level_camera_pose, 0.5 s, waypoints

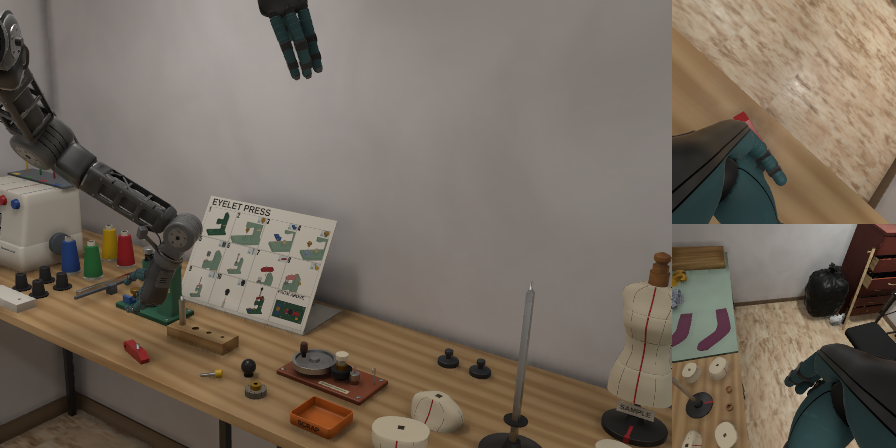R -50 59 1094, 22 88 42, 35 33 -88, 96, tips 15 -12 123, 21 106 124, 4 106 125, -13 107 122. L -460 650 1565, -72 44 54, -12 -84 53, 28, tips 15 -17 124, 15 -77 126, 6 -44 74, -10 -40 66. Base. Camera 784, 1 28 96, 100 -3 0
R487515524522588542535533412096t500500500i500500500m500500500r500500500 L385663641428544554488416553028t500500500i500500500m500500500r500500500 B500500500

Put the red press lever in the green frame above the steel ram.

R487515523 L389669634451564559535452581028
